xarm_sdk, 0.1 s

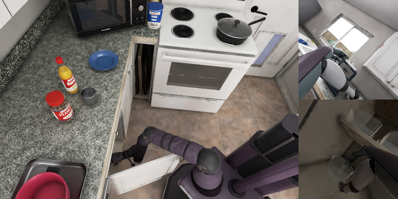R 386 -657 159, 51 -21 -84, 77 -32 55, 51, tips 15 7 140, 23 74 141, 7 73 140, -9 32 70, -23 32 63. L 536 54 1124, 22 -97 10, -92 -24 -30, 114, tips 15 24 137, 21 -109 141, 4 -109 141, -13 -110 136, -28 -111 118. Camera 484 -218 1632, -42 -41 -81, -76 65 6
right.set_servo_cartesian([385.7, -656.9, 158.9, 146.8, -0.1, 67.5])
right.set_gripper_position(380)
right.move_thumb(15.3, 7.1, 139.6)
right.move_index(23.2, 73.6, 140.8)
right.move_middle(6.5, 72.9, 140.1)
right.move_ring(-8.9, 32.1, 70.1)
right.move_little(-22.6, 31.9, 62.6)
left.set_servo_cartesian([535.9, 54.4, 1124.0, -72.1, -71.7, 175.8])
left.set_gripper_position(850)
left.move_thumb(15.0, 24.4, 137.4)
left.move_index(21.1, -109.3, 140.6)
left.move_middle(4.0, -109.3, 140.5)
left.move_ring(-12.5, -110.0, 135.9)
left.move_little(-28.0, -111.1, 118.1)

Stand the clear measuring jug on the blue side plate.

right.set_servo_cartesian([396.4, -661.3, 139.0, 146.9, 0.0, 67.2])
right.set_gripper_position(327)
right.move_thumb(15.3, 10.6, 139.6)
right.move_index(23.7, 68.6, 140.8)
right.move_middle(6.6, 68.4, 140.1)
right.move_ring(-8.9, 32.0, 69.5)
right.move_little(-22.6, 31.9, 62.7)
left.set_servo_cartesian([535.8, 54.4, 1123.8, -71.8, -71.6, 175.6])
